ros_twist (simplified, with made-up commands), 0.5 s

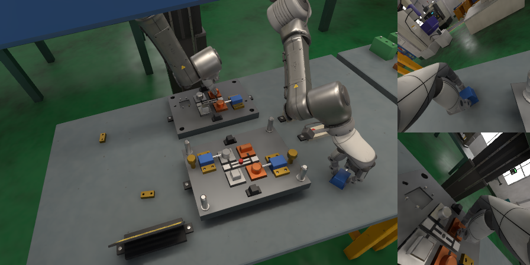R 358 25 57, -2 28 -96, -100 1 2, 0, tips 17 39 134, 18 62 135, 7 49 68, -11 47 60. L 824 249 31, 0 0 -100, -88 -48 0, 11, tips 15 -30 134, 16 -68 135, 7 -47 70, -11 -44 62. Base. Camera 1077 -161 643, -67 9 -74, 26 96 -11

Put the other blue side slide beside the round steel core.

right_twist: {linear: {x: 0.000, y: 0.001, z: 0.000}, angular: {x: 0.00, y: 0.00, z: 0.00}}
right_gripper: {position: 0.001}
right_thumb: {thumb_x: -0.004, thumb_y: -0.062, thumb_z: 0.026}
right_index: {index_x: -0.012, index_y: 0.062, index_z: 0.032}
right_middle: {middle_x: 0.000, middle_y: 0.000, middle_z: 0.000}
right_ring: {ring_x: 0.000, ring_y: 0.000, ring_z: 0.000}
left_twist: {linear: {x: -0.027, y: -0.019, z: 0.040}, angular: {x: 0.00, y: 0.00, z: -0.03}}
left_gripper: {position: 0.000}
left_thumb: {thumb_x: 0.000, thumb_y: 0.000, thumb_z: 0.000}
left_index: {index_x: 0.000, index_y: 0.000, index_z: 0.000}
left_middle: {middle_x: 0.000, middle_y: -0.005, middle_z: -0.003}
left_ring: {ring_x: 0.000, ring_y: -0.004, ring_z: -0.002}
cmd_vel: {linear: {x: 0.000, y: 0.000}, angular: {z: 0.000}}
